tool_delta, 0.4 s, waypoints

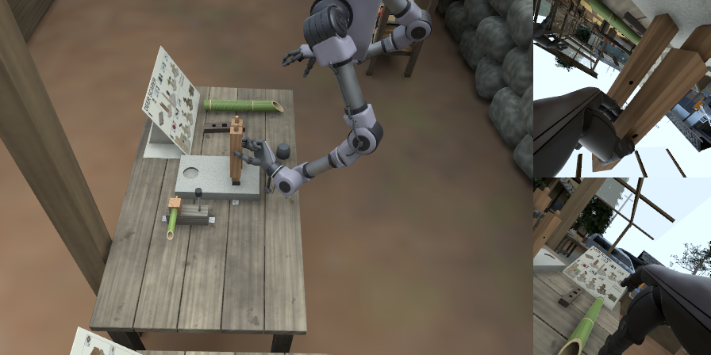R 175 1100 1545, -57 82 -7, -81 -58 -9, 96, tips 15 -12 123, 26 105 124, 5 106 125, -11 40 66, -27 38 60. L -53 1087 1046, -93 -37 0, 0 0 -100, 27, tips 15 -24 124, 22 -67 125, 5 -67 125, -12 -43 55, -28 -40 51. Base. Camera 1327, 4 76 64, 100 -5 0

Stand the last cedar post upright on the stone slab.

R500500500t500500500i500500500r500500501l500500500 L508501498500501502485t506457480i498523492m500523489r500501501l500500500 B500500500
